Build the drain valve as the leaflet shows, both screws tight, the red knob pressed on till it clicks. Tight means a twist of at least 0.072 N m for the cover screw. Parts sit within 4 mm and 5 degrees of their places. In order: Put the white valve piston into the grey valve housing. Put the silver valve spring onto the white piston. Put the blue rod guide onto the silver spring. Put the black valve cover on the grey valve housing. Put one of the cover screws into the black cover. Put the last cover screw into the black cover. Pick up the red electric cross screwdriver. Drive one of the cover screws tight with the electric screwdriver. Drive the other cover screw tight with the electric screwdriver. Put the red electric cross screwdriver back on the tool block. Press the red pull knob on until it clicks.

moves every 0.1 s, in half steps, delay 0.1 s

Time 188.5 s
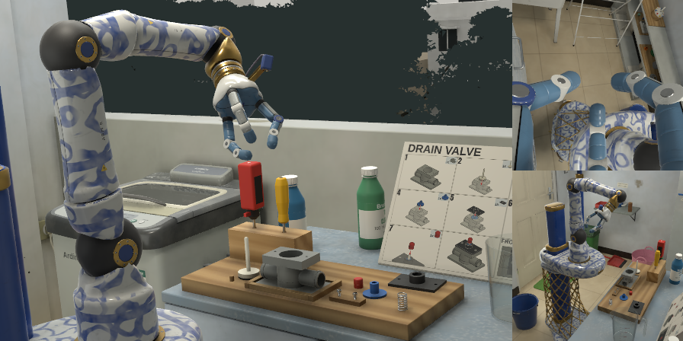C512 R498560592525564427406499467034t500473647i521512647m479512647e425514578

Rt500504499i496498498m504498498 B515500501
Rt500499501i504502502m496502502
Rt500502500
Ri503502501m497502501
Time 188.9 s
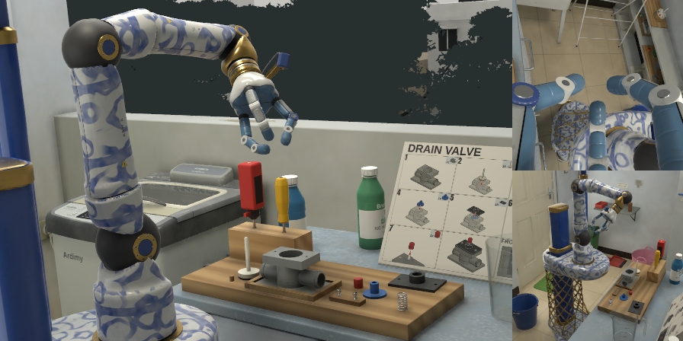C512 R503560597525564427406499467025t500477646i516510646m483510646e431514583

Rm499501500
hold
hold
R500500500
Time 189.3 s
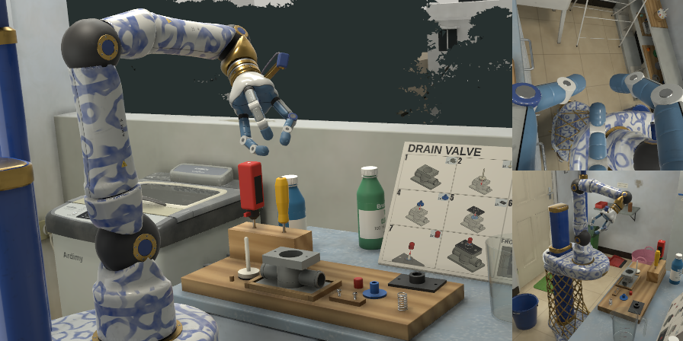C512 R503560597525564427406499467029t500478646i519511647m481511647e431514583

R501506506505502497500
R500520518517504489500
R499534533528510481500
R496546548540516476500
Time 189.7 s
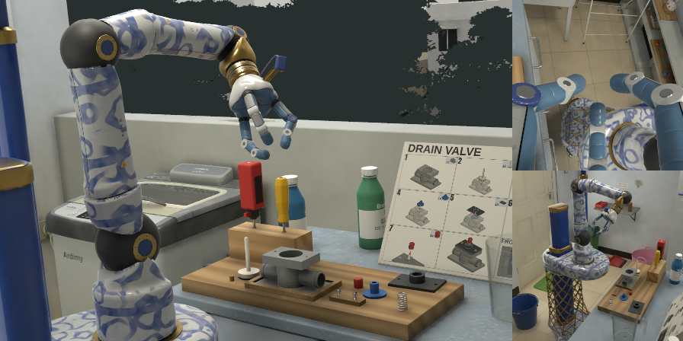C512 R503563600527568432405507469029t500478646i519511647m481511647e431514583

R492558566553524470500
R485562583568532469500e489502475
R476560595577542473500e490504469
R470556606584552481500e488504471
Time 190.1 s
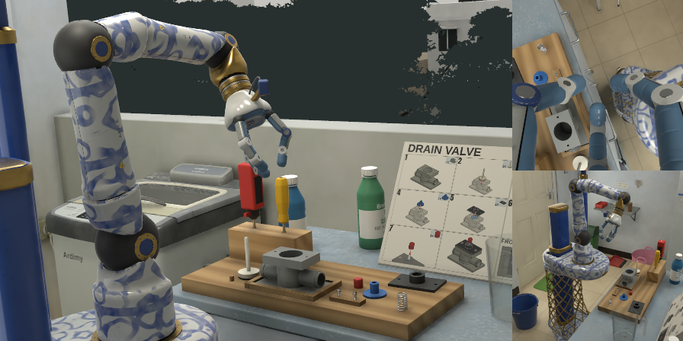C512 R501575616533585458406535498029t500478646i519512647m481511647e428515580

R462546613586560487500e488506471
R458532614587566496500e488506469
R455520605585566506500e488506469
R458508593577562514500e490506471
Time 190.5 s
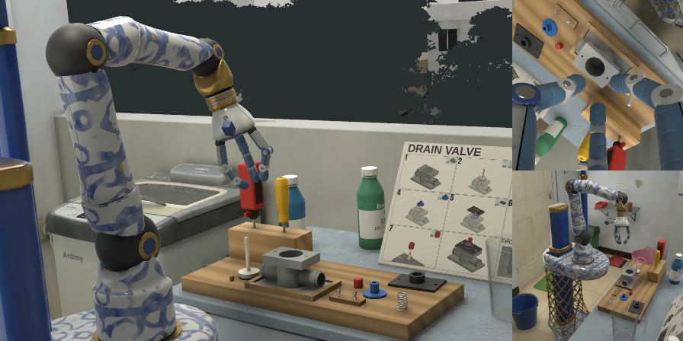C512 R493585641531595500423525558029t500478646i519512647m481511647e427516575

R462498582567558520500e493506474
R470492565555548520500e497506477
R478492548543538517500e498504481
R486492530528524514500e499504487
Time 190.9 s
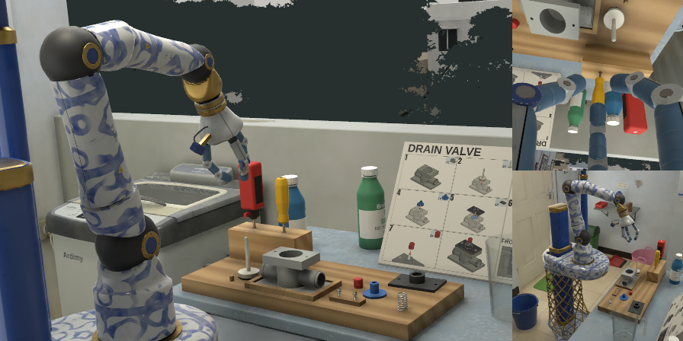C512 R485584658526591532452484586029t500478646i519512647m481511647e425517570

R493496515515510507500
R499498504505502503500
hold
R500500500
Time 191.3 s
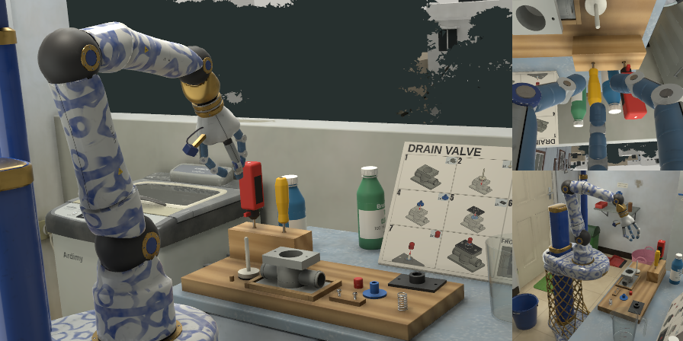C512 R484584661524589538460473588029t500478646i519512647m481511647e425517568

hold
R503510505493500503500
R509528514484500509500
R514542521476500515500
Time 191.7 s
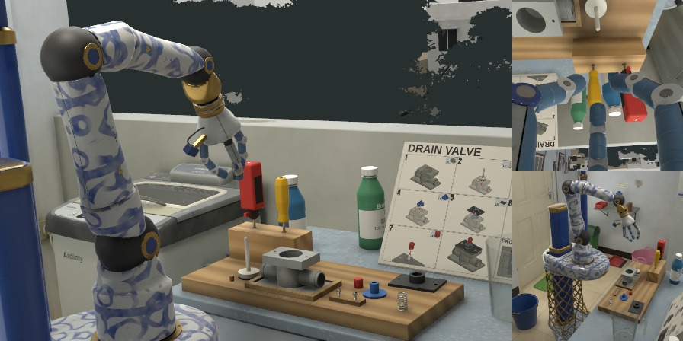C512 R484585661523591535460476588029t500478646i519512647m481511647e426517570

R515544524474500517500
R515544524472500517500
R515546524472500517500
R514546523474500517500
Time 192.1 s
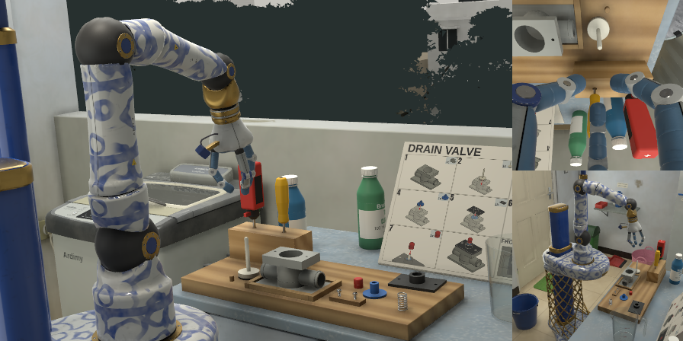C512 R487595666511598516463489592029t500478646i519512647m481511647e436514586

R514544521474500517500
R511534517481500512500
R504516509491500506500
R500502500
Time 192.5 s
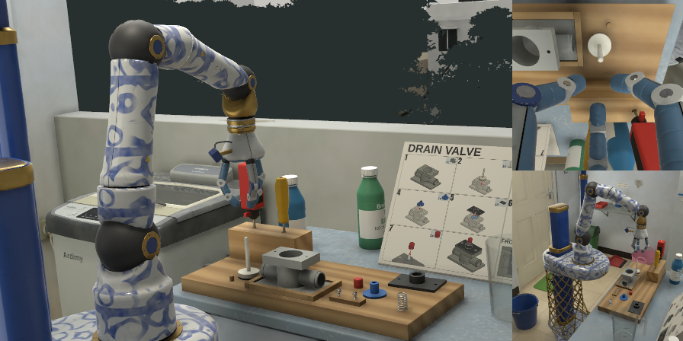C512 R490604670500600500463500593029t500478646i519512647m481511647e447516603

hold
hold
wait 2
R500498500
hold
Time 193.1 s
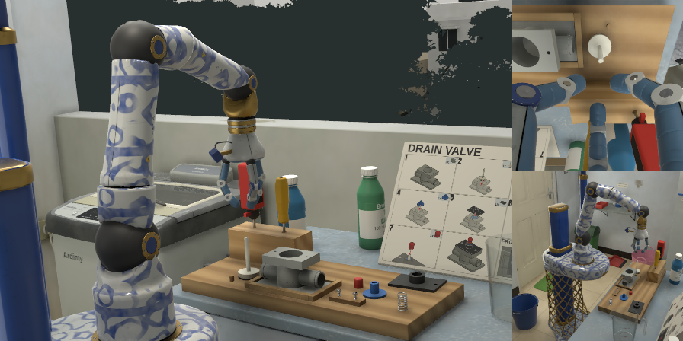C512 R489604669500600500463500593029t500478646i519512647m481511647e447516604

hold
hold
R498518500
R496538499502500498500
R494554499
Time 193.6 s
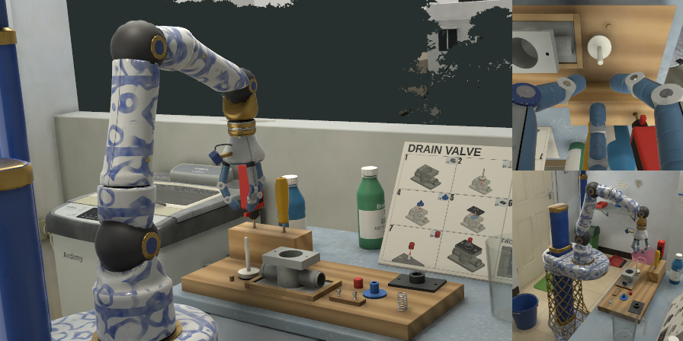C512 R489606669500600500463500593029t500478646i519512647m481511647e447517604

R494560499
R494558499
R496552499
R498540500502500498500
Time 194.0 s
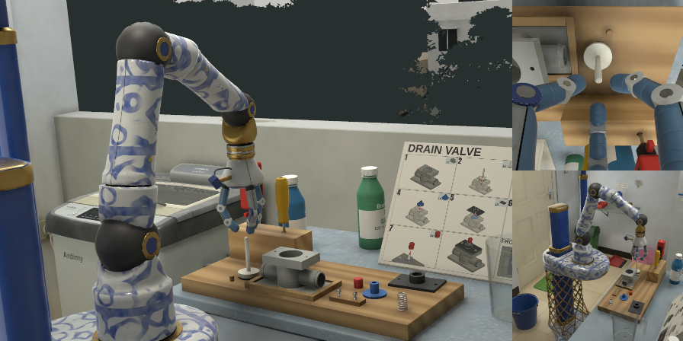C512 R488619669501600501463500593029t500478646i519512647m481511647e449517607

R500528500
R500514498
R500504500
R500500500
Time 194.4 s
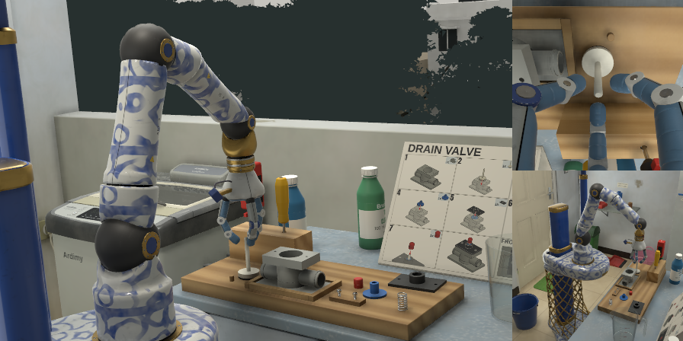C512 R488624669501600502463499593029t500478646i519512647m481511647e450518609

hold
Rt500502500i498498500m502499500
Rt500504500i496497500m504497500
hold
Rt500504500i496498500m504497500
Rt500504500i495498500m504498500
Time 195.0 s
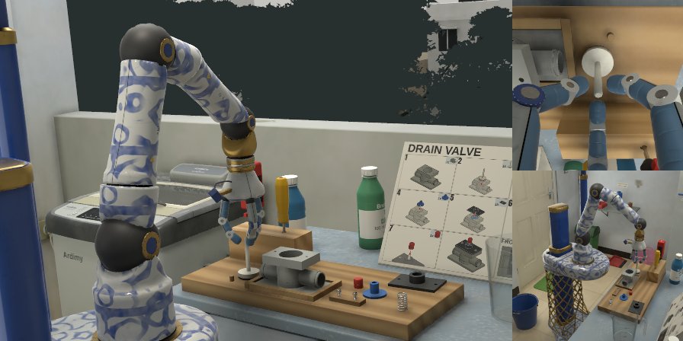C512 R488624669501600502463499593021t500482646i516509647m484509647e450518609

Rt500504500i495498500m505498500
Rt500504501i495497500m505498500
Rt500504501i495497500m505497500
Rt500505500i495497500m505497500
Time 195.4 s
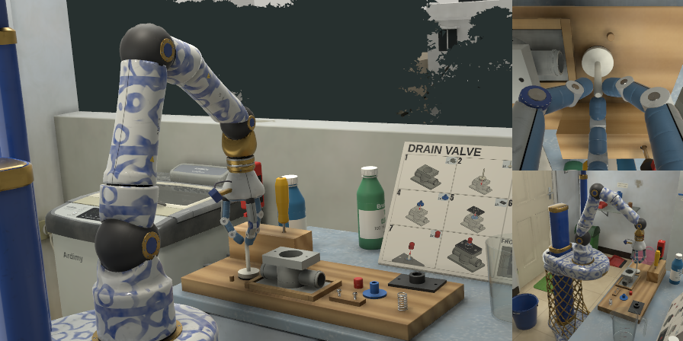C512 R488624669501600502463499593011t500486647i511507647m489507647e450518609

Rt500506500i495497500m505497500
Rt500502499i497498499m502498499
Rt500505497i493496495m506496495
R500498500t500507495i490494493m509494493
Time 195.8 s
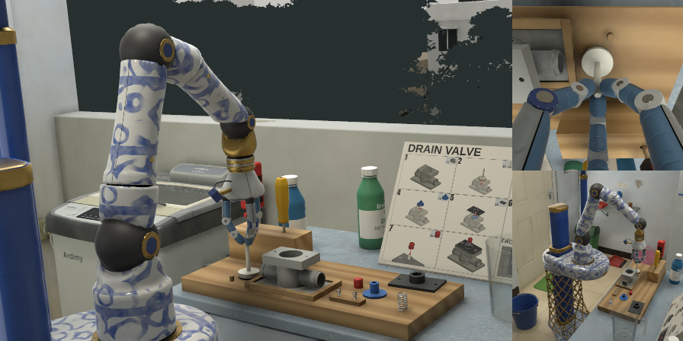C512 R488624669501600502463499593006t500489648i509506648m491505648e450518609

R500478500i491495494m509495494
R502454498i492495495
R508432491m508496496
R517418485
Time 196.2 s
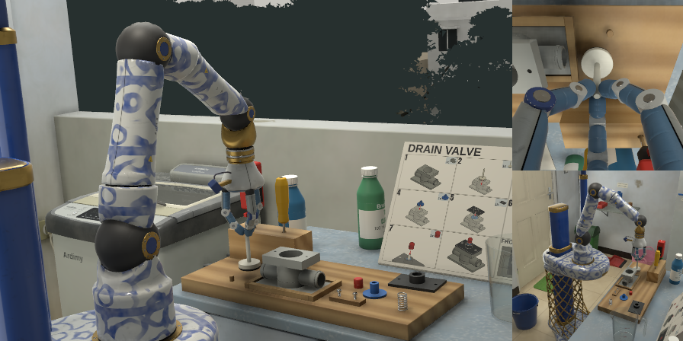C512 R488617669501600502463499593004t500489646i508505647m491505646e449517607

R535420471
R550430455
R562452446
R567472443
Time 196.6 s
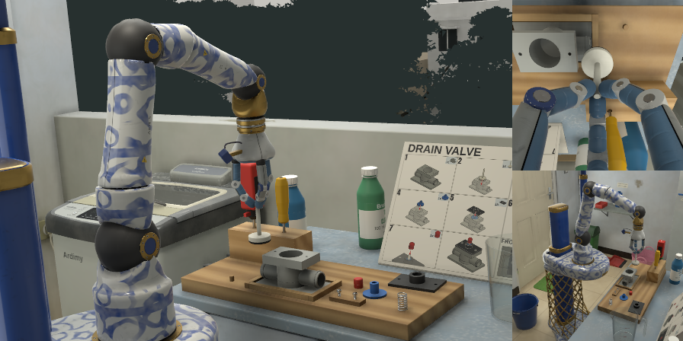C512 R497601661501600502463499593004t500489646i508505646m491505646e446516600

R564486446
R552492456
R537504469
R523516480
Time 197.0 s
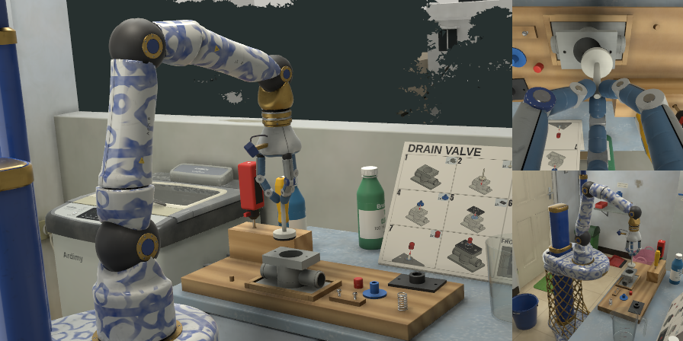C512 R509599651501600502463499593004t500489646i508505646m491505646e448516598

R510514490
hold
hold
hold
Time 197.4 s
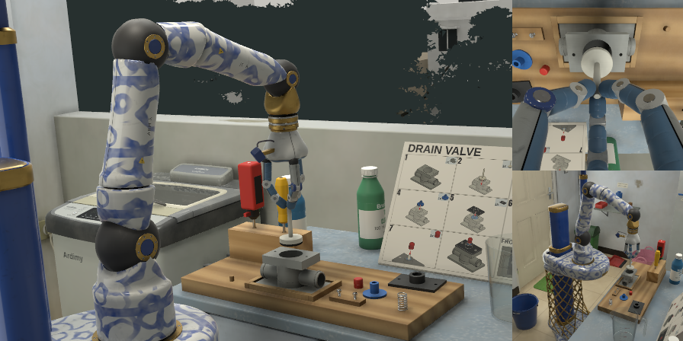C512 R511601649501600501463499593004t500489646i508505646m491505646e449516598

R498516500
R496532499
R498532500
R500522500
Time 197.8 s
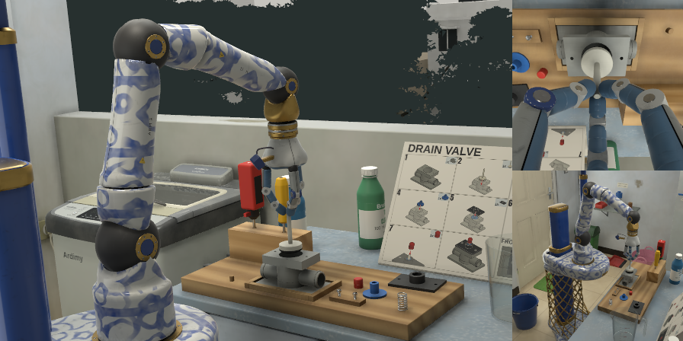C512 R511605649501600501463499593004t500489646i508505646m491505646e449516599

R500524500
R498532500
R500536500t500506497i493494495m509496495
R500534500
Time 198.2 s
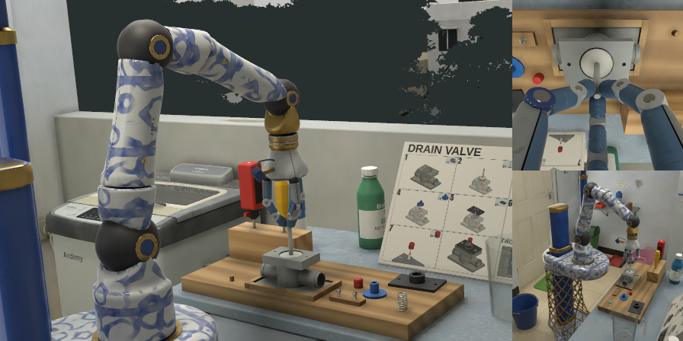C512 R510611649501600501463499593004t500489646i508505646m491505646e451516600

R500530500
R500528500
R500522498
R500516500
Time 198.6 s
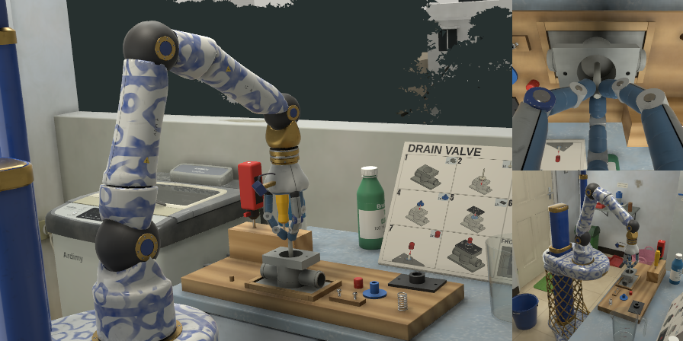C512 R510618649501600501463499593005t500489646i508505646m492505646e453517602

hold
R500502500
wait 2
Rt500505498i494496497m506497497
R500498500t500502499i498498499m502499499
Rt500499500i501500500m499500500
R500500500t500499500i501501500m499501500
Rt500498500i502501500m499501500
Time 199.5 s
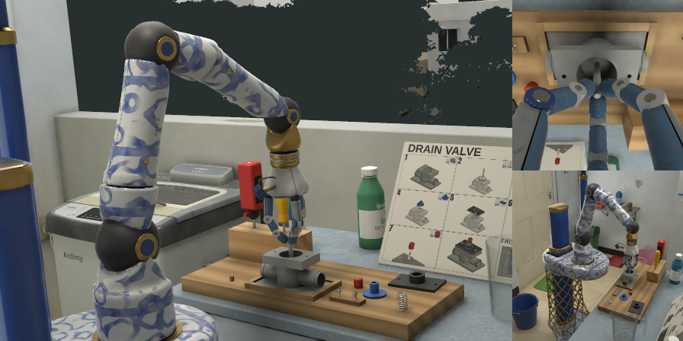C512 R510619649501600501463499593007t500488647i510506647m490506647e453517603

R500496500t500498500m498501500
R500478500t500494500i505503500m495503500
R503458496t500492500i508504500m492505500
R516458483504500491500t500493500i507504500m493504500
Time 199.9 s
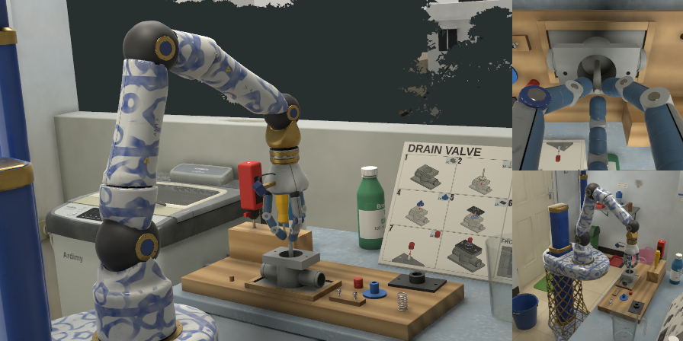C512 R510616649501600501463499593014t500484647i512507647m487508646e453517602

R535472469508500481500i505503500
R548494455512500472500
R558512449513502466500
R563522444513502466500m499500500
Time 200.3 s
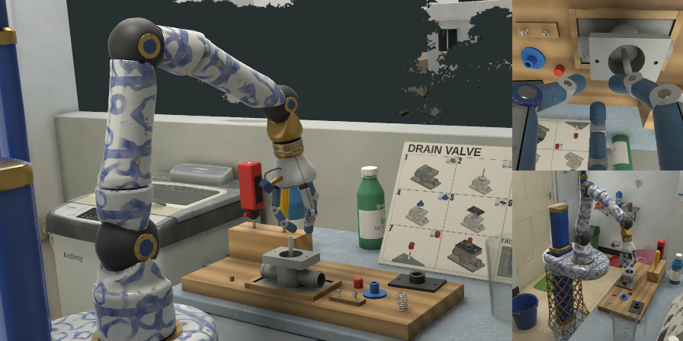C512 R519612641517598508463499593027t500478647i519511647m482511646e448515596

R568526441513502466500
R572528438509500475500
R577528436504500489500
R579526437497500505500
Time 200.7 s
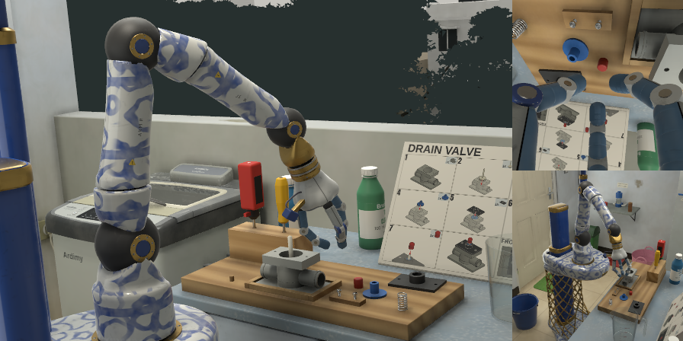C512 R534617629535592516463499593028t500478647i519511647m481511647e447515593

R581526437492500521500
R575524444488500528500
R570522447487500532500
R563520452488500530500
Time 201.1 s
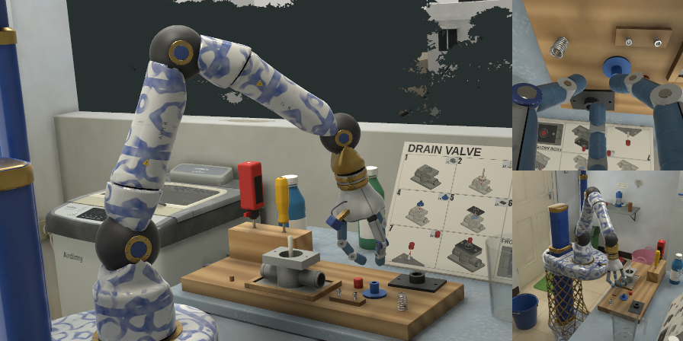C512 R550623616520598509463499593028t500478647i519511647m481511647e465520599

R554520458488500526500
R539524471490500518500
R522526484494500509500
R508518493
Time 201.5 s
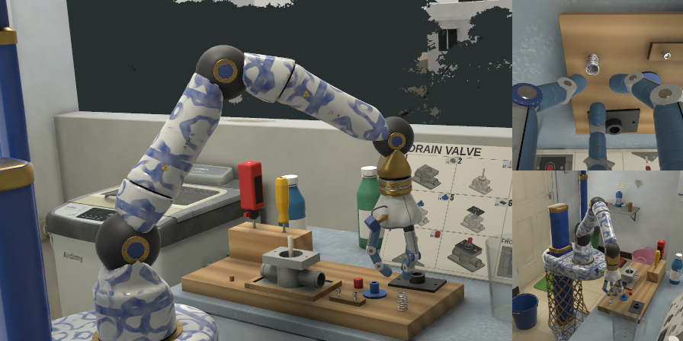C512 R560628607502600502463499593028t500478647i519511647m481511647e483530603

R502506498500500500500
hold
hold
R497518495
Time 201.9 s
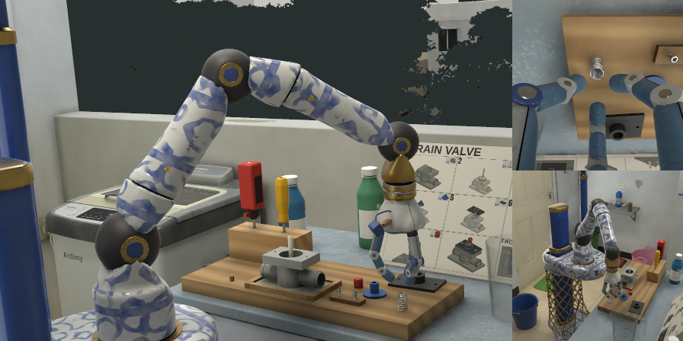C512 R560630607501600501463499593028t500478647i519511647m481511647e485531603

R495538493500502500500
R497542495
R498532498
R498518500
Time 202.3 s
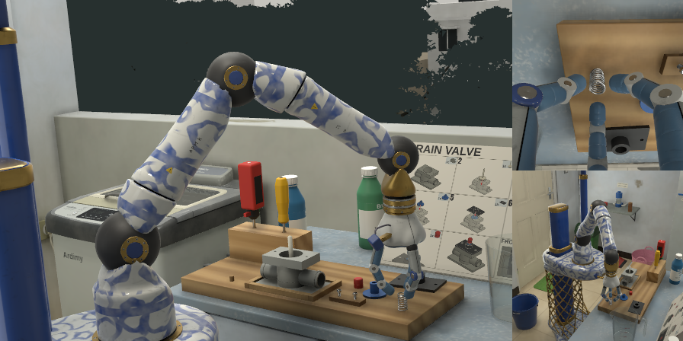C512 R560637606501600501464499593028t500478647i519511647m481511647e487533603

R500506500
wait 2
Rt500503500i498498500m502499500
Rt500505500i496497500m504498500
Rt500505500
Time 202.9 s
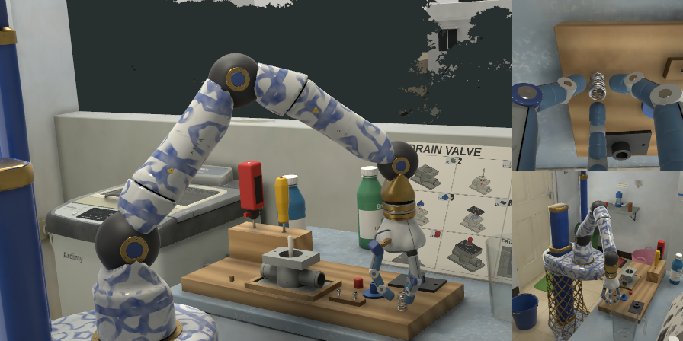C512 R559638606501600501464499593027t500479647i519511647m481511647e488534604

Rt500505500i495498500m504498500
Rt500505500i495498500m504498500
Rt500505500i495498500m504498500
Rt500501499i498499499m502499499
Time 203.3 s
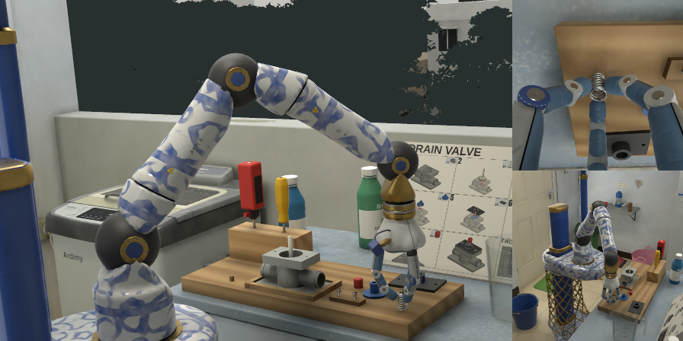C512 R559638606501600501464499593016t500485647i514508647m485509647e488534604

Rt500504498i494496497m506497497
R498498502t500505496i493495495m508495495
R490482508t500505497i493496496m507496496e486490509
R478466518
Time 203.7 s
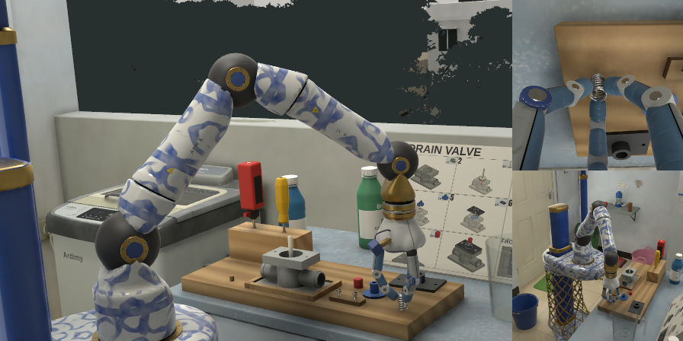C512 R559638606501600501464499593014t500486646i513507647m486508646e488533604

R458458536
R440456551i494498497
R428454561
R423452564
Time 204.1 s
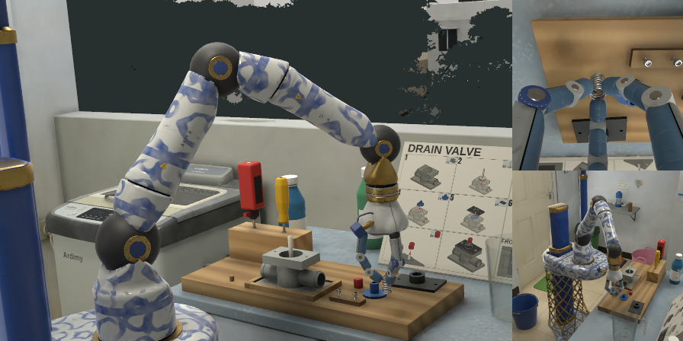C512 R551630613502600502464499593013t500486646i512506646m486508646e479527605

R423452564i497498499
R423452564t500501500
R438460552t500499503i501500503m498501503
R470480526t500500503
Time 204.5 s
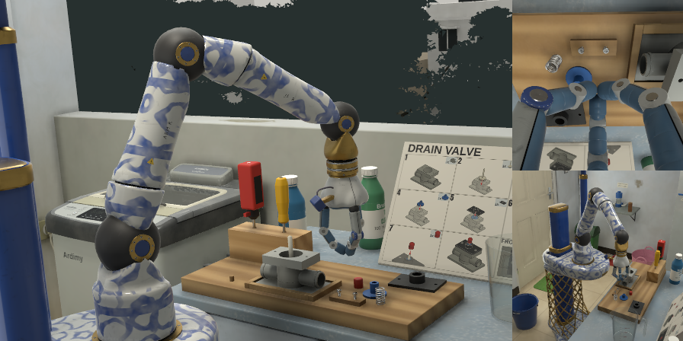C512 R535620627502600502464499593002t500490644i507504644m492505643e464520604

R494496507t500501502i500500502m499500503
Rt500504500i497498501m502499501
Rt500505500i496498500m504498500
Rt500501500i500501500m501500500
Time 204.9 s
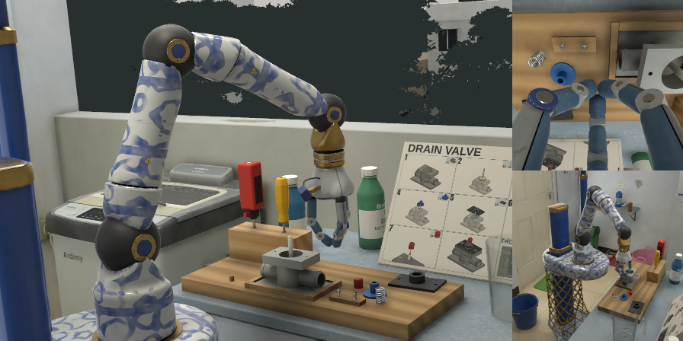C512 R531617631502600502464499593003t500491647i508504647m491505647e461519603

R508496493t500492500i507504500m495503500
R519492488t500486499i512506499m489506499
R534502476m490506500
R548522465
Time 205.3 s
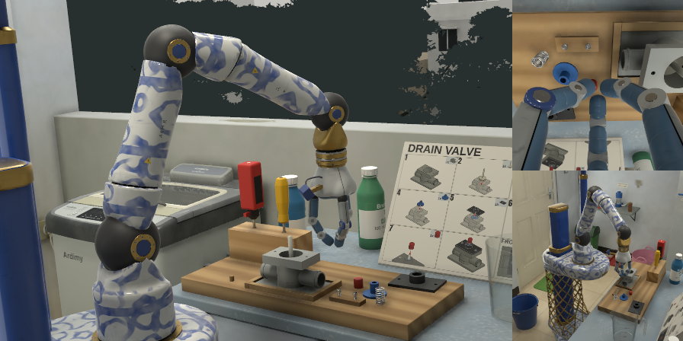C512 R533616629501600502464499593012t500486647i512507647m488507646e462519603

R556534459t500497500
R558536459
R551534462
R541530468
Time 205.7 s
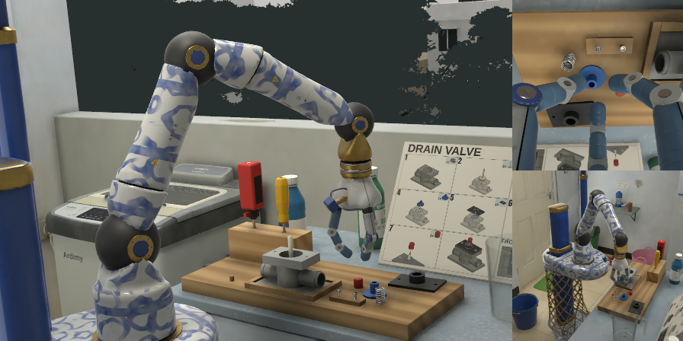C512 R544622621501600501464499593027t500478646i519510646m481511647e471524605

R529528478
R517528487
R507520495
hold
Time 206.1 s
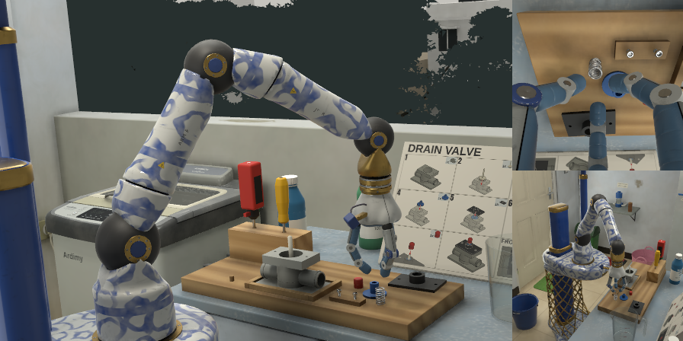C512 R551629616501600501464499593028t500478646i519511646m481511647e479527606

R500500500
hold
R500500500
R498514498500498500500
R496532497
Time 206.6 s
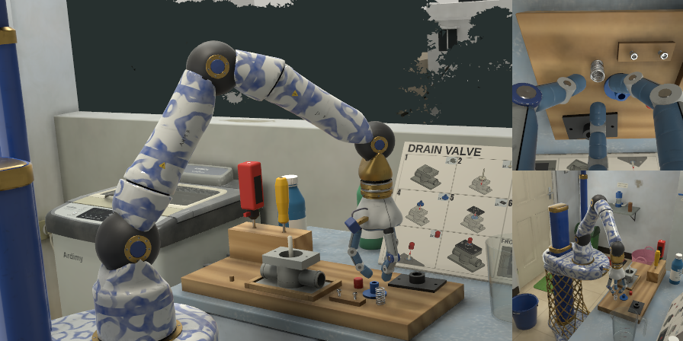C512 R551630616501600501464499593028t500478646i519511646m481511647e479528606

R498540498
R500536500
R500522500
hold
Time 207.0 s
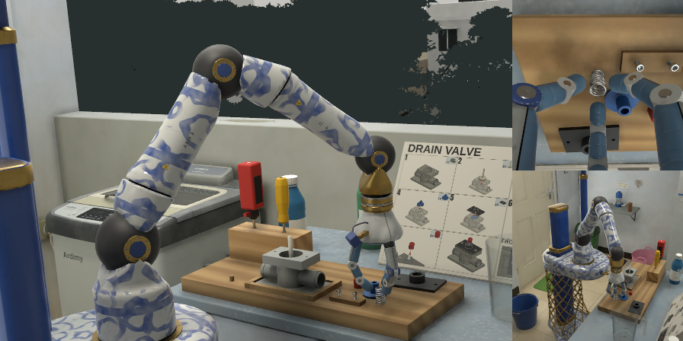C512 R551637615501600501463499593028t500478646i519511646m481511647e482530607

hold
Rt500501500i499500500m501499500
Rt500505500i496498500m504497500
hold
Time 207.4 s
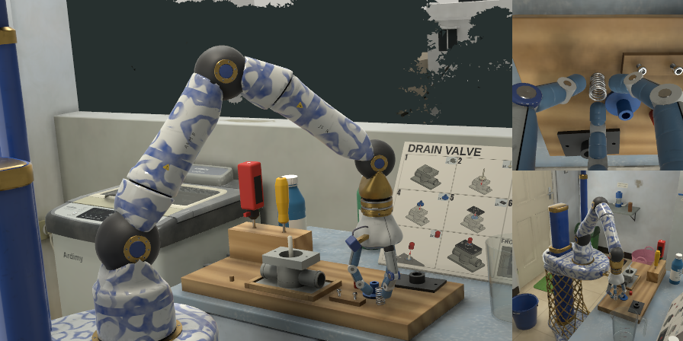C512 R551638615501600501463499593027t500479646i518511646m482511647e482530607

Rt500505500i496498500m505497500
Rt500505500i496498500m505497500
Rt500505500i496498500m505497500
Rt500501500i499500500m501499500
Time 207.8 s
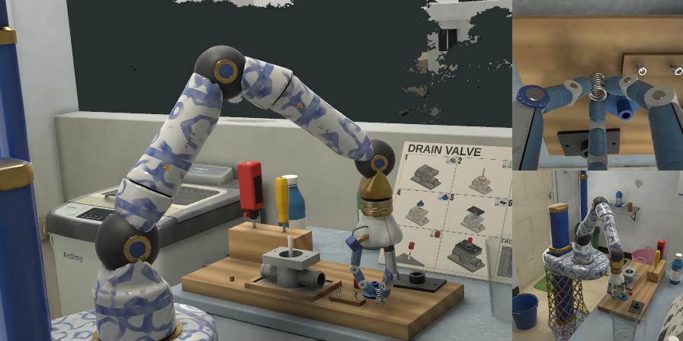C512 R551638615501600501463499593016t500484647i514508647m486508647e482530607

Rt500503498i495497497m505497497
Rt500505497i493496496m508496495
R496488501
R493468505m507496496
